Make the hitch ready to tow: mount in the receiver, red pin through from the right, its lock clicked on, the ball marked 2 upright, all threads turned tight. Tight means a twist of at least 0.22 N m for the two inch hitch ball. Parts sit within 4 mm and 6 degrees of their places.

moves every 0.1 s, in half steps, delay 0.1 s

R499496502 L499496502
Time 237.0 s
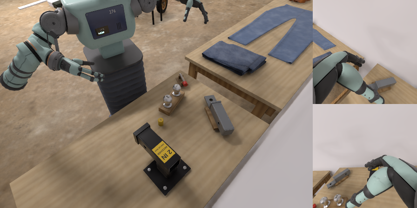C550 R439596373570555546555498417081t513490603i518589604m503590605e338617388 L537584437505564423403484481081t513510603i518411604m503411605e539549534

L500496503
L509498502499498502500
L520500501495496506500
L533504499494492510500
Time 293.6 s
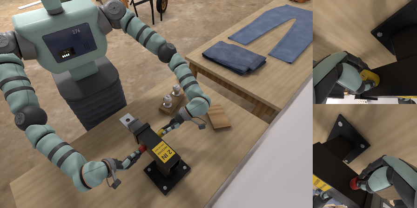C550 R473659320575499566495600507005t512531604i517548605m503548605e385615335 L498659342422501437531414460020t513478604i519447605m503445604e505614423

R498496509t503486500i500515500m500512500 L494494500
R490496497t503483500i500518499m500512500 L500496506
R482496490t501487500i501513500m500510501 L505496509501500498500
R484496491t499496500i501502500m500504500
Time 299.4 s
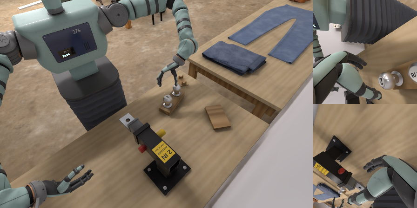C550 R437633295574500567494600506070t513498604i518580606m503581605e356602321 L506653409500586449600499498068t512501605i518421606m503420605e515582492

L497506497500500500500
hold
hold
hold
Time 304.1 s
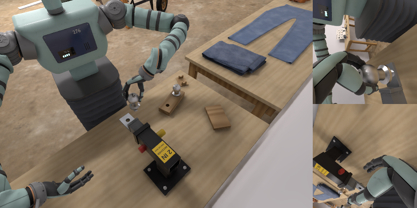C550 R437634294574500567494600506070t513498604i518580606m503581605e356602321 L466634369487587452597500474042t514487605i518433605m504434605e520596449

L469528481499506502500
L487518497
L499502504
hold
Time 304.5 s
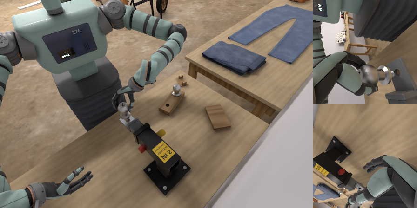C550 R437634294574500567494600507070t513498604i518580606m503581605e356602321 L457639363484587453595500469042t513487604i518433605m504433605e517600439

L499494504
L497496503
L499502502503500497500
L500510503505500494500
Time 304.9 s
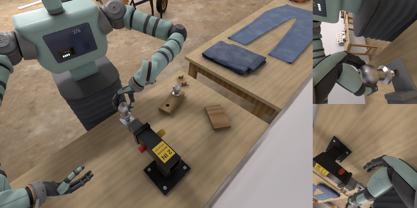C550 R437634294574500567494600506070t513498604i518580606m503581605e356602321 L457640363484587453595500469042t513487604i518433605m504433605e517601439

L499512504
L499514504
L499516504
L500518503
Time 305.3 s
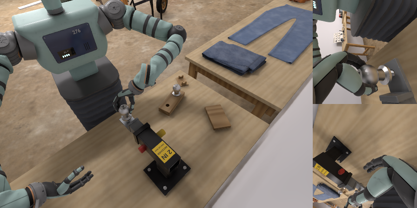C550 R437634294574500567494600506070t513498604i518580606m503581605e356602321 L457644363486588455595499469042t512487604i518433605m504433605e517601438

L500512503500508500500
L500504503500516500500
L500498503500524500500t501473493
L502496501500532500500
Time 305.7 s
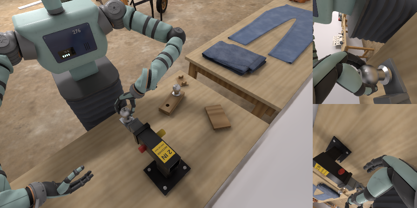C550 R437634294574500567494600506070t513498604i518580606m503581605e356602321 L458648363484588455594499465041t512487604i518433605m504433605e516603437

L502496501501534498500
L502496501501534498500
L502496501498534499500
L502496501498534499500
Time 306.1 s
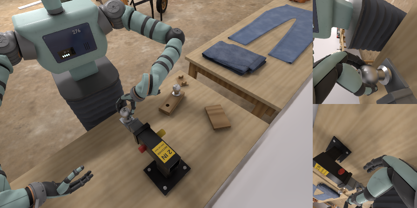C550 R437634294574500567494600506070t513498604i518580606m503581605e356602321 L458648363473588462581499441041t512487604i518433605m503433605e514600430

L502494501501534498500
L502494501501532498500
L500496500501530498500
L500496503500526500500
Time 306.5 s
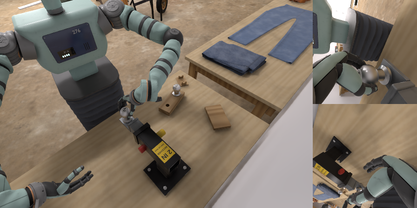C550 R437634294574500567494600506070t513498604i518580606m503581605e356602321 L458648363464588470563499422041t513487604i518433605m503433605e511597423

L500496503498514499500
hold
hold
L500494503
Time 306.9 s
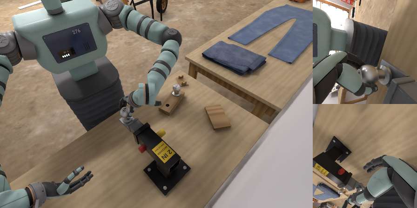C550 R437634294574500567494600506070t513498604i518580606m503581605e356602321 L458648363462589474553499415041t513487604i518433605m503434605e509595420

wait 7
L499498502503500497500t501481497i499513498m500508498
L499498502505500491500t500494500i500504500m500502500
L499498502510500485500t500501500i500499500m500499500
L497498500514500480500t500501500i500499500m500499500
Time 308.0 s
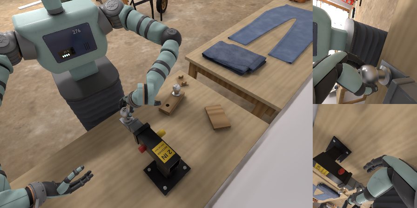C550 R437634294574500567494600506070t513498604i518580606m503581605e356602321 L458648363464590476553499415042t513488604i518433605m503433605e509594418

L497496500515500476500t500501500i500498500m500498500
L496496502516500474500t500502500i500498500m500497500
L496496502516500474500t500507500i500494500m500493500
L496494502515500476500t500511500i500489500m500489500
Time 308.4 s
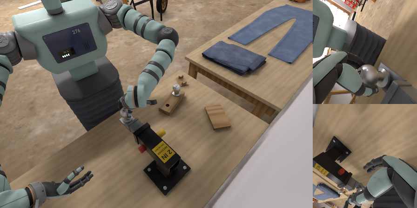C550 R437634294574500567494600506070t513498604i518580606m503581605e356602321 L458648363481597487553499415047t512490604i518431606m503431605e505590412

L496496502515500476500t500510500
L495498506514500478500i500495500m500495500
L487496518509500486500
L477496530503498497500
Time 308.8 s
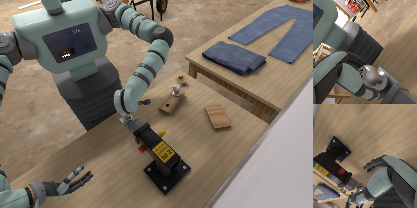C550 R436634294574500567494600506070t513498604i518580606m503581605e356602321 L457648363499600499553499415068t512500605i518420606m503421605e499585405

L469498521500486500500
L462498505500472500500t500496501
L457498508500468503500t499491502
L456496518500466503500t500488502
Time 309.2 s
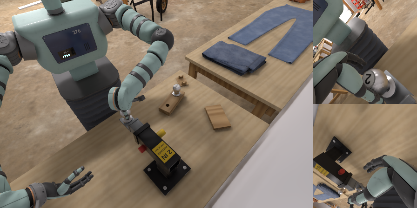C550 R437634294574500567494600507070t513498604i518580606m503581605e356602320 L453648366501600500559499420077t513509603i518420606m503420605e500588406

L468496528500464500500t504486502
L484498531499464502500t507487502
L501498530499464502500t510491502
L518500523500464503500t511496501
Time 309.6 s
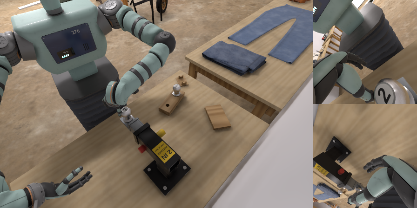C550 R436634294574500567495600506070t513498604i518580606m503581605e356602320 L444648369501600500580499439065t506498604i518420606m503420605e503594411

L528502510500464503500t511502501
L534502497500464500500t511508500
L537504481502464501500t507513499
L531502469500468503500t501516499
